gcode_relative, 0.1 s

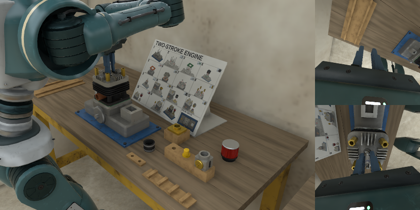R 349 69 225, 0 0 -100, -96 -28 0, 15. L 315 471 262, 1 -1 -100, 23 -97 1, 22. Base. Camera -237 -821 619, 61 65 -46, 73 -69 0

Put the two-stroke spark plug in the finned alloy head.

T1 G91 G1 X0.0 Y0.0 Z0.0 A0.0 B0.0 C0.0 S29.9
